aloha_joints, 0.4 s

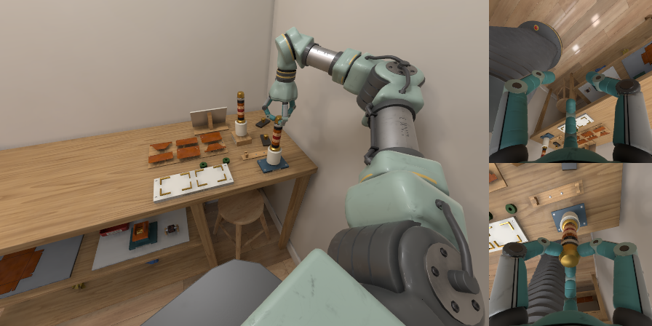R joints 118 65 -111 73 -121 120 -60, 485 -535 215, 0 0 -100, -90 -43 0, 24, tips 0 -21 132, 17 10 131, -17 10 132. L joints 112 63 -67 135 -107 144 85, 278 281 302, 0 0 -100, 50 87 0, 55, tips 0 36 146, 31 -18 146, -31 -17 146. Torso joints 365. Base. Head -39 42. Camera 90 -53 557, 58 -47 -67, -63 -78 0
[1.963, 1.093, -1.175, 2.350, -1.876, 2.510, 1.483, 0.39, 0.000, 0.036, 0.146, 0.031, -0.018, 0.146, -0.031, -0.017, 0.146, 2.057, 1.135, -1.944, 1.274, -2.112, 2.094, -1.046, 0.17, 0.000, -0.021, 0.132, 0.017, 0.010, 0.131, -0.017, 0.010, 0.132, 0.365, 0.000, 0.000, 0.000, -0.676, 0.729]

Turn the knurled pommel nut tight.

[1.963, 1.093, -1.175, 2.350, -1.876, 2.510, 1.482, 0.39, 0.000, 0.036, 0.146, 0.031, -0.018, 0.146, -0.031, -0.017, 0.146, 1.982, 1.153, -1.815, 1.291, -2.200, 2.162, -0.053, 0.07, 0.000, -0.013, 0.127, 0.007, 0.005, 0.125, -0.006, 0.002, 0.124, 0.365, 0.000, 0.000, 0.000, -0.675, 0.729]
